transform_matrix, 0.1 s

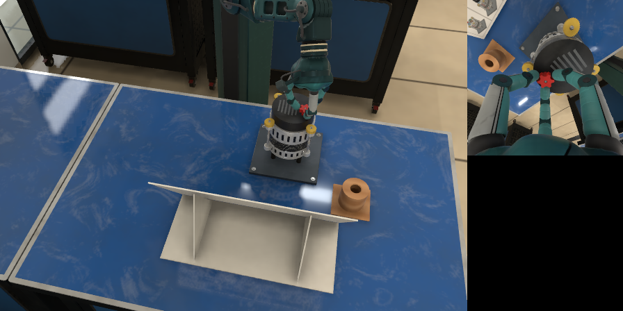R 55 557 213, 0 -1 -100, -47 -88 1, 27, tips 0 -21 152, 20 12 152, -18 11 153. Base. Camera 614 1116 981, -33 -53 -78, -84 54 -1
matrix: 0.882 -0.471 0.002 0.055 -0.471 -0.882 -0.008 0.557 0.005 0.006 -1.000 0.213; gripper: 0.027; thumb: 0.000 -0.021 0.152; index: 0.020 0.012 0.152; middle: -0.018 0.011 0.153
base: 0.000 0.000 0.000

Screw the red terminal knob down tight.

matrix: 0.984 -0.176 0.002 0.056 -0.176 -0.984 -0.003 0.557 0.003 0.002 -1.000 0.212; gripper: 0.025; thumb: 0.000 -0.020 0.151; index: 0.019 0.011 0.151; middle: -0.017 0.010 0.153
